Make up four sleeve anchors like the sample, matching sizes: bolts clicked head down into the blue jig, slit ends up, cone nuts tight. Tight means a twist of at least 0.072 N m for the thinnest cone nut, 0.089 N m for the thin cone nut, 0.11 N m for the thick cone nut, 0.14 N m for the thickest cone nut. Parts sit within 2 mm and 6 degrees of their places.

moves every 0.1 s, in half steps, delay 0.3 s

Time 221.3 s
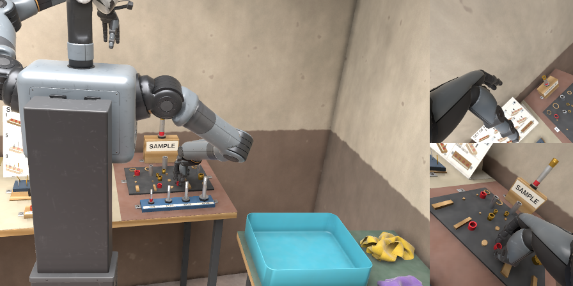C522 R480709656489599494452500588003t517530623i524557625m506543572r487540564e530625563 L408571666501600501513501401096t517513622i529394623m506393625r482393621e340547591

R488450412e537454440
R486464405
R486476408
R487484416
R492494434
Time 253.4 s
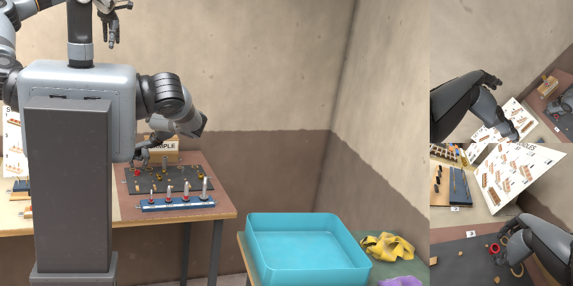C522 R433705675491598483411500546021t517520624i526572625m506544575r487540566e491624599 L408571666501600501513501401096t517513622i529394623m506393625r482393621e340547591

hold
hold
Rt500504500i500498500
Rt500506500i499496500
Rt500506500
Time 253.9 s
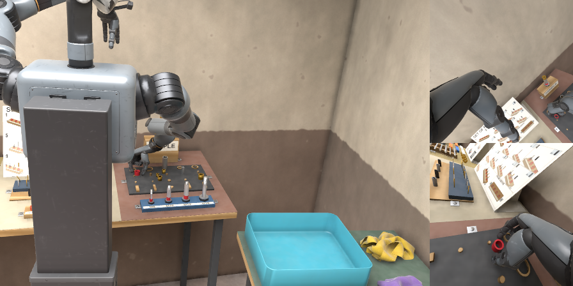C522 R433711675491598483411500546021t517520624i526572625m506544575r487540566e485625600 L408571666501600501513501401096t517513622i529394623m506393625r482393621e340547591

Rt500506500i499495500
Rt500505500i499495500
Rt500505500i499495500
Rt500501500i500499500
Rt501505499i500496499m500500499r500500499
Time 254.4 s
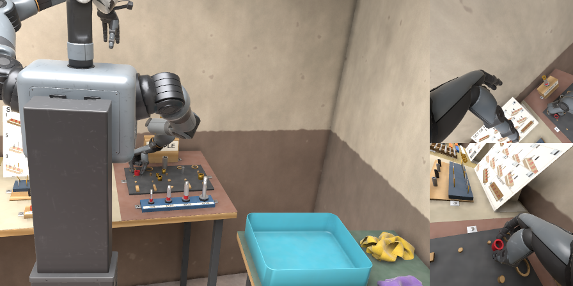C522 R433711675491598483411500546011t517528624i525566625m506544575r487540566e485625600 L408571666501600501513501401096t517513622i529394623m506393625r482393621e340547591

R500498500t501506498i500495498m500500497r500500497
R500488500t501507498i499493498
R501472498m500500497r500500497
R509452494500502500500m500500497r500500497
R524436488500506500500m500500497e582478486
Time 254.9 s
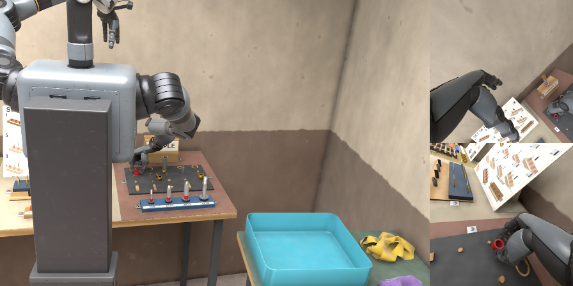C522 R433711675491598483411500546008t516530624i525565625m506544573r487540565e486625600 L408571666501600501513501401096t517513622i529394623m506393625r482393621e340547591

R543430475500508500500
R559434464499510502500m500500498r500501498
R569444457499510502500
R578454455499510502500
R580464455499510502500
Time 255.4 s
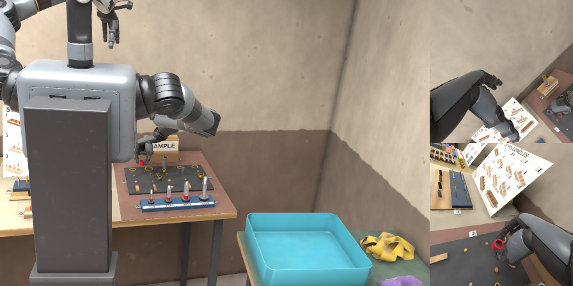C522 R440696671491598484413500550008t516530624i525564625m506544569r487540561e503621596 L408571666501600501513501401096t517513622i529394623m506393625r482393621e340547591

R583472452499510502500
R586476451497512500500e567454443
R586480451498512499500e560450442
R586484451500510500500e550450445
R587488450499510502500
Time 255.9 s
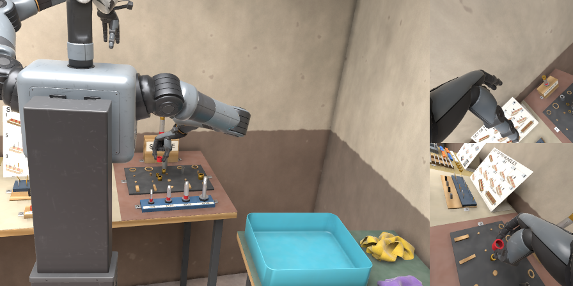C522 R462685659488598485419499559008t516530624i525564625m506544568r487541560e527612581 L408571666501600501513501401096t517513622i529394623m506393625r482393621e340547591

R587490453499510502500
R586492451497510500500
R587494450498512499500
R586498451500512500500
R580500455500510500500
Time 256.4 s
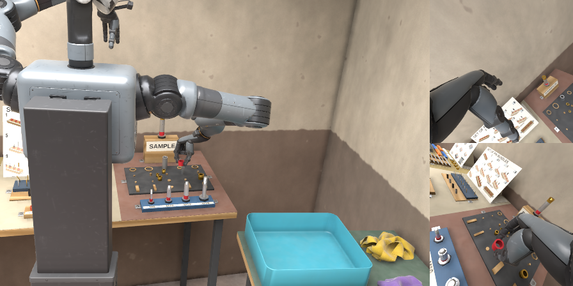C522 R485681645486598486426499567008t516530624i525564625m506544568r487541560e541598565 L408571666501600501513501401096t517513622i529394623m506393625r482393621e340547591

R573500459498510499500
R557502467497510500500
R539504477499508502500
R521502488
R507500498498502499500
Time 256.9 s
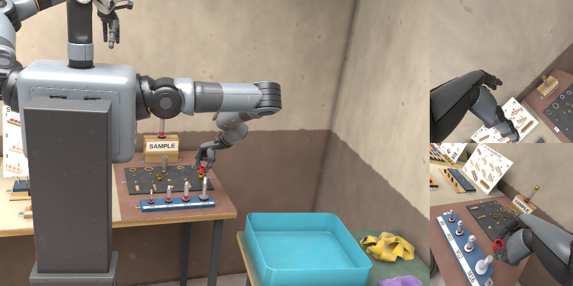C522 R507681633485598487433500575008t516530624i525564625m506544568r487541560e546582554 L408571666501600501513501401096t517513622i529394623m506393625r482393621e340547591

R500500500498500499500
hold
hold
R495506494
R488510489497500500500
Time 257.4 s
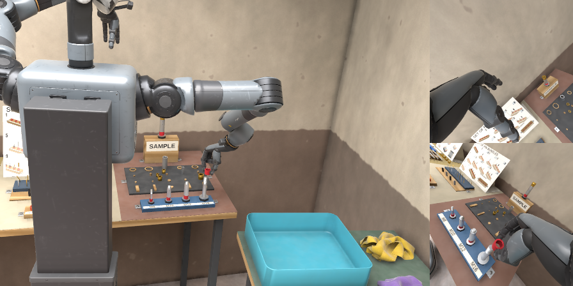C522 R510681631485598487435500576008t516530624i525564625m506544568r487541560e546579552 L408571666501600501513501401096t517513622i529394623m506393625r482393621e340547591

R492510491
R497510498
R500512500
R500512500
R498508499
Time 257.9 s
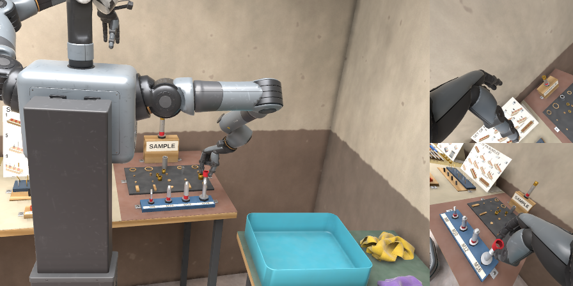C522 R509683629485598486435501576008t516530624i525564625m506544568r487541560e546580552 L408571666501600501513501401096t517513622i529394623m506393625r482393621e340547591

hold
hold
R500526500
R500552500e499540504
R500562500t503506499m500500499
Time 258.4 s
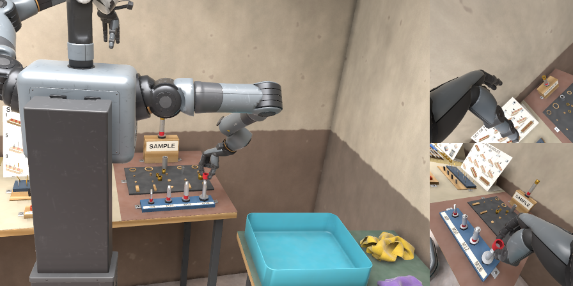C522 R509685629484598486435501576008t516530624i525564625m506544568r487541560e546583552 L408571666501600501513501401096t517513622i529394623m506393625r482393621e340547591

R502560501
R500560500
R498556499
R500538497
R500516500
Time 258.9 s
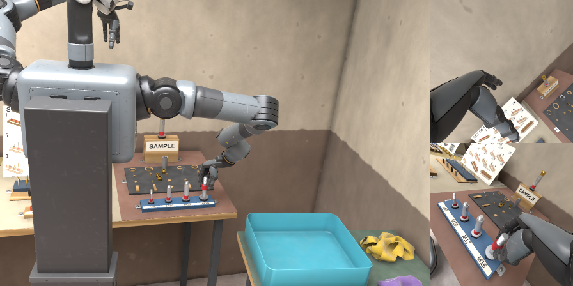C522 R509699630484598486435501576008t517530624i525564625m506544567r487541560e545593553 L408571666501600501513501401096t517513622i529394623m506393625r482393621e340547591

hold
hold
hold
Rt500505499i499496499
R500502500t500501500i500499500
R500500500t500499500i500501500
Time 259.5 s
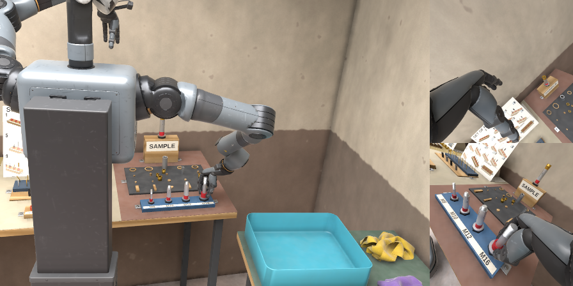C522 R509706630485598486435501576008t517530624i525564625m506544567r487541560e544601554 L408571666501600501513501401096t517513622i529394623m506393625r482393621e340547591

Rt500498500i500501500
R500498500i500502500
R500496500t500498500i500503500
R507494508501502498500t501493500i501506500m500500502r500500501
R513490517502504497500t500494500i500504500m500500505r500499504
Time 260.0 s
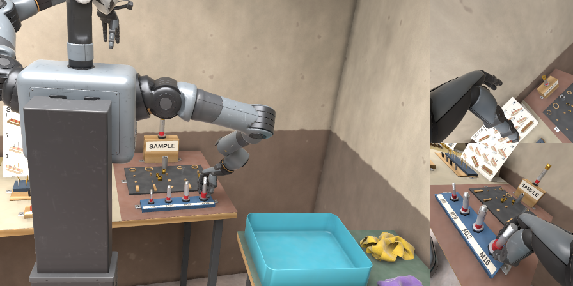C522 R509706630485598486435501576011t517528624i525566625m506544567r487541560e544601554 L408571666501600501513501401096t517513622i529394623m506393625r482393621e340547591

R513484537502506497500m500500506r500499505
R510478557502506497500m500500505r500499505
R494478575504506495500m500500503
R480482585504508495500m500500502r500500502e483512547
R464488585504508495500e478516553
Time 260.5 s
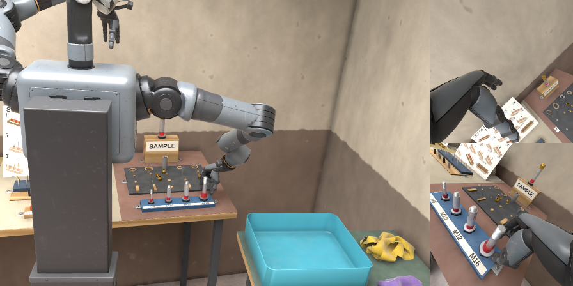C522 R511703635486598488438501578019t517522624i526571625m506544572r487540564e544600555 L408571666501600501513501401096t517513622i529394623m506393625r482393621e340547591

R455490584504506495500
R451494580505506496500
R447496578506508495500
R444498576505508494500
R443500574504508495500
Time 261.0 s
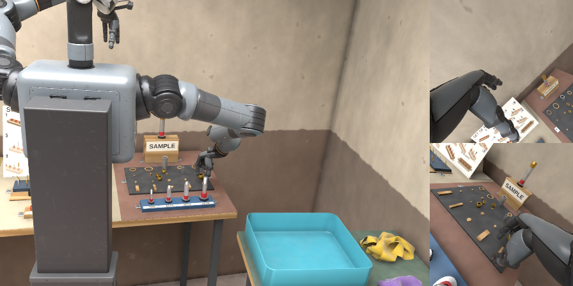C522 R504699658489599491443501582019t517521624i526571625m506544574r487540566e538605567 L408571666501600501513501401096t517513622i529394623m506393625r482393621e340547591

R443502570504508495500
R445504564505506496500
R455504551505506496500
R467506535504506495500
R483504520
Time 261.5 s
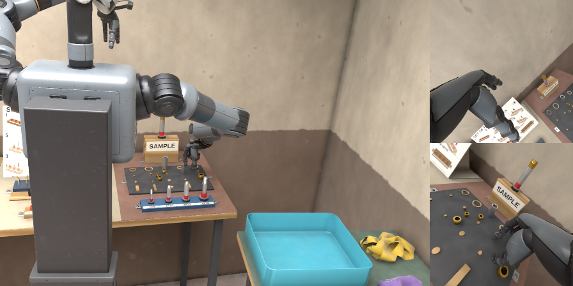C522 R489699679493600495449501586019t517521624i526571625m506544574r487540566e527613581 L408571666500600501513501401096t517513622i529394623m506393625r482393621e340547591

hold
hold
hold
hold
hold
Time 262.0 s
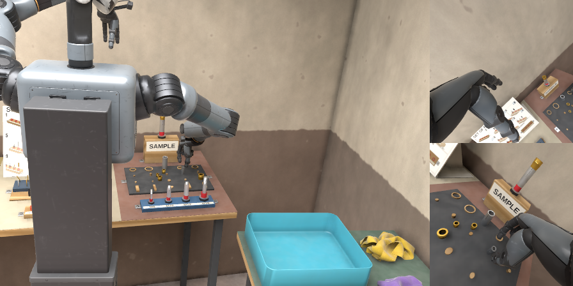C522 R483700686495600497452500588019t517521624i526571625m506544575r487540566e519616588 L408571666501600501513501401096t517513622i529394623m506393625r482393621e340547591

R498518499t500502500i500498500
R500536497t500506499i499495499m500500499r500500499e484510508
R500538497t500504500i500498500m500500501r500500501
R502526501i500498500
R500516500t501505499i500496499m500500498r500500499
Rt500501500i500499500m500500499r500501500
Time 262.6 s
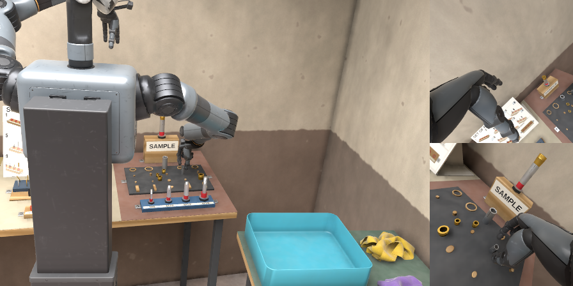C522 R483704685495600497452500588017t517523624i526569625m506544574r487540566e518618588 L408571666501600501513501401096t517513622i529394623m506393625r482393621e340547591

Rt500505499i500496499m500500499r500500498
Rt499499501i500501501m500500502r500500501
Rt500501500i500499500
Rt500503500i500497500m500500501
Rt500505500i500496500
hold
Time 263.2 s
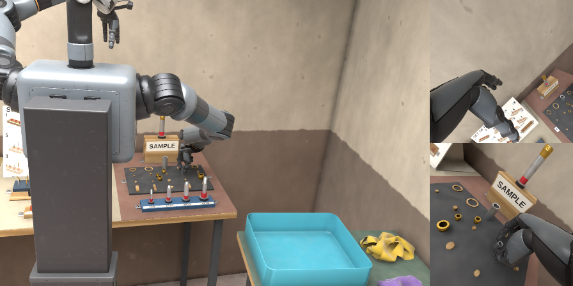C522 R483708685495600497452500588009t517529624i525565625m506544575r487540566e515619589 L408571666501600501513501401096t517513622i529394623m506393625r482393621e340547591

Rt500504500i500497500
Rt500504500i500496500
Rt500505500i500496500
Rt500501500i500500499
Rt501504498i500497498m500500498r500500499
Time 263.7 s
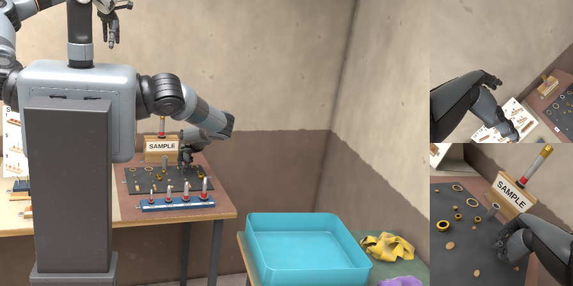C522 R483708685495600497452500588002t517534624i525561625m506544575r487540567e515619589 L408571666501600501513501401096t517513622i529394623m506393625r482393621e340547591

Rt501505498i500496498m500500497r500500497
R500498500m500500497
R500486500i500495499m500500497r500500497
R498470499m500500497r500500497
R499446494m500500497r500500497
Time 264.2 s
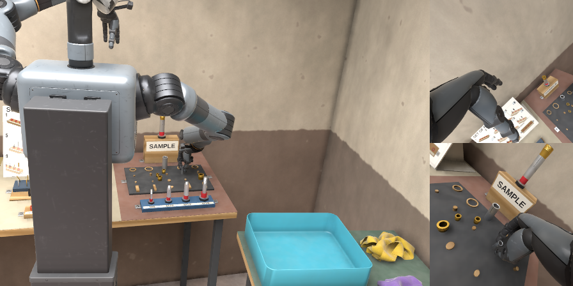C522 R483708685495600497452500588000t517536623i525560624m506544573r487540565e515619589 L408571666501600501513501401096t517513622i529394623m506393625r482393621e340547591

R498426489m500500497
R492416474m500500497r500501498
R485414457
R479426437
R474442421
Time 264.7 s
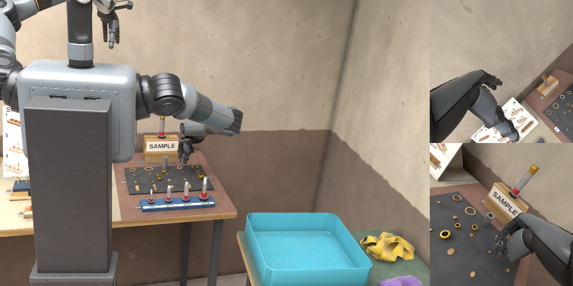C522 R482695684495600497452500588000t517536623i525559624m506544568r487540561e522614586 L408571666501600501513501401096t517513622i529394623m506393625r482393621e340547591

R469462410
R467478403499500502500
R465494399
R465504399e524486451
R466512401
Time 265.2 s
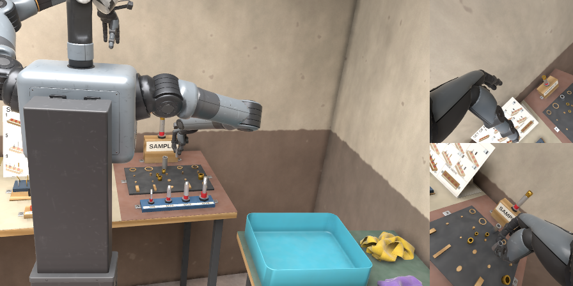C522 R476679664495600498452500588000t517536623i525559624m506544567r487541560e536604574 L408571666501600501513501401096t517513622i529394623m506393625r482393621e340547591

R466518401
R468522402
R469526405
R470530413
R473528423
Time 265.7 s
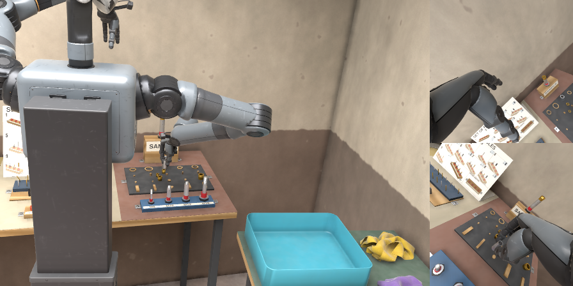C522 R468680639495600497452500588000t517536623i525559624m506544567r487541560e542602559 L408571666501600501513501401096t517513622i529394623m506393625r482393621e340547591

R480524440
R486518458
R494510478
R498504493
hold
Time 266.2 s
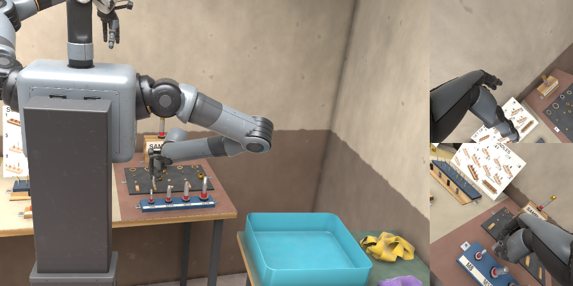C522 R460688616495600497452500588000t517536623i525559624m506544567r487541560e542609546 L408571666501600501513501401096t517513622i529394623m506393625r482393621e340547591

hold
R497506498500500503500
R495510494502500504500
R495512494
R498510496502500501500
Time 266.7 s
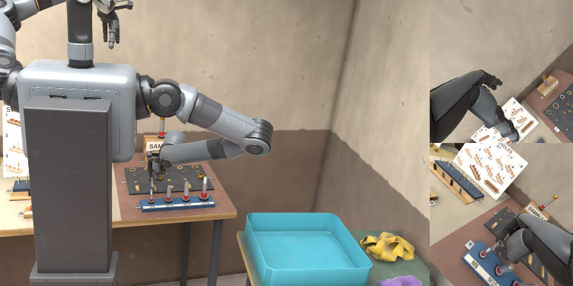C522 R459689614495600497452500588000t517536623i525559624m506544567r487541560e542610545 L408571666501600501513501401096t517513622i529394623m506393625r482393621e340547591

R500512500
R502512501
R500508500
hold
hold
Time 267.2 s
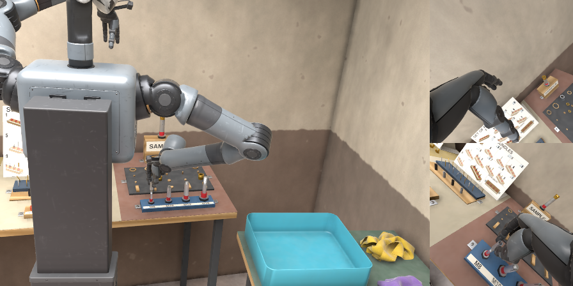C522 R459692613493600498452498588000t517536623i525559624m506544567r487541560e541613542 L408571666501600501513501401096t517513622i529394623m506393625r482393621e340547591

hold
R500516500
R500532500
R500538500
R500536500
R500524500
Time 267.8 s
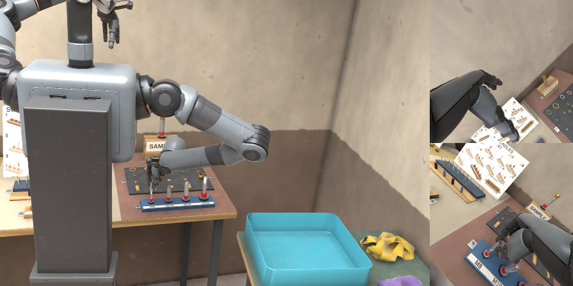C522 R458694613493600498452498588000t517536623i525559624m506544567r487541560e540615542 L408571666501600501513501401096t517513622i529394623m506393625r482393621e340547591

R500510500
R500504500
hold
hold
hold
